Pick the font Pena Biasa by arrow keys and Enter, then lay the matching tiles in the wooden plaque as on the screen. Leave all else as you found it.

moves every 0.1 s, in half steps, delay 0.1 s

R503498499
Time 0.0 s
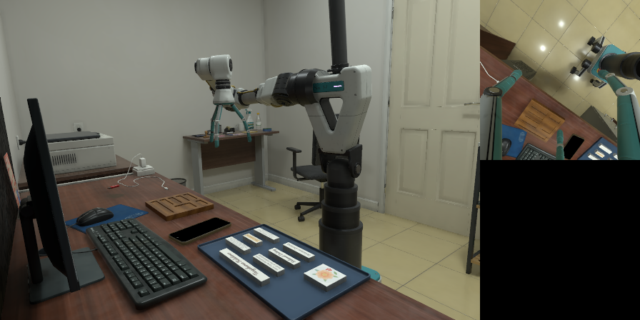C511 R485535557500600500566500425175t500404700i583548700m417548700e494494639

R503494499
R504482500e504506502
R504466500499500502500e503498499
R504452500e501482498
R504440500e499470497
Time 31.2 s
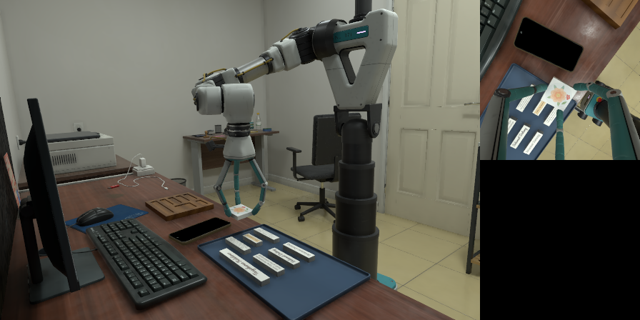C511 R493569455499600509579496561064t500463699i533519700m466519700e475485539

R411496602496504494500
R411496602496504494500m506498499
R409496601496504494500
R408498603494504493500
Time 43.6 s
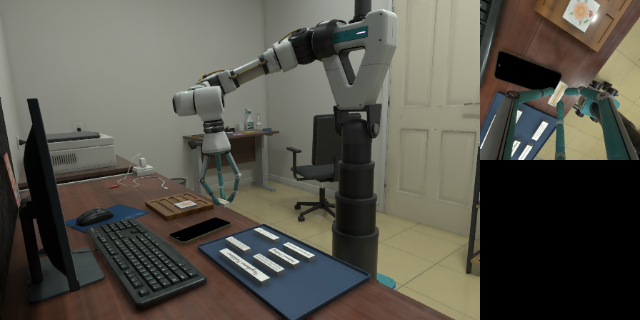C511 R481569477508600501582493557024t500480700i515509699m485509699e474483564

R439498613503498495500
R440498611503498495500
R441502607503498495500
R446506598503500495500
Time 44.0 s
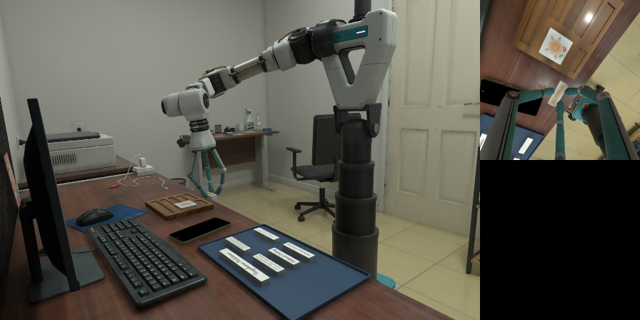C511 R472569494511599502581490558024t500480700i515509699m485509699e475478577

R452514584502500496500
R466522564
R479526541
R490526522
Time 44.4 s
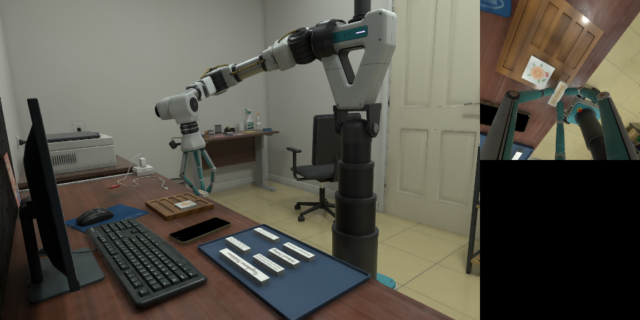C511 R464572509513599503581488558024t500480700i515509699m485509699e479474589

R497520507500500500500
R501512503
R503506499
hold
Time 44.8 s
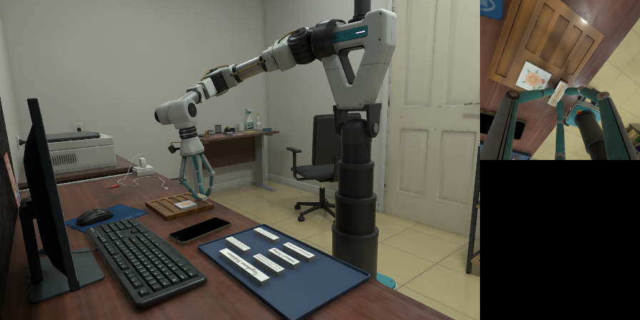C511 R463575510514599503581487558024t500480700i515509699m485509699e479475589

R503500499
hold
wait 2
R506502501499500502500
R506506501498502504500
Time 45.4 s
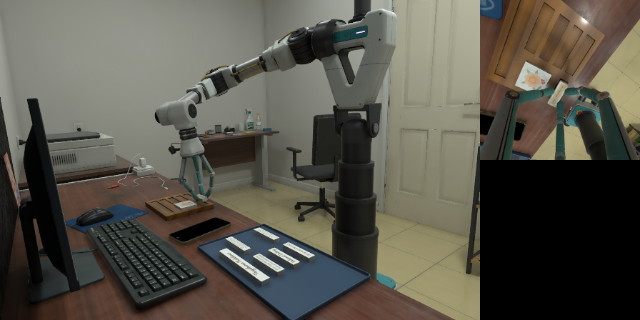C511 R463576510513599502581488558024t500480700i515509699m485509699e479476589

R505508503
R504508502
R502504501
R500502500
